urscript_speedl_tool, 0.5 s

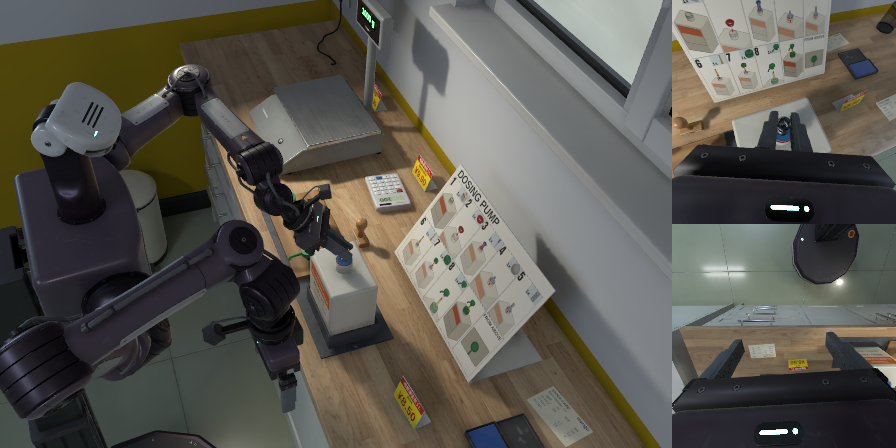R -71 961 635, 0 100 0, -41 0 91, 110. L 53 1103 1047, 74 67 -5, -7 0 -100, 15. Base. Camera 2248, 2 70 71, 100 -3 0

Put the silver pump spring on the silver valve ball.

speedl(in_tool([0.001, 0.001, -0.001, 0.00, 0.00, 0.00]), a=5) # right
rq_move(0) # right
speedl(in_tool([-0.010, -0.001, 0.009, 0.00, 0.00, 0.00]), a=5) # left
rq_move(254) # left
set_base([0.000, 0.000, 0.000])
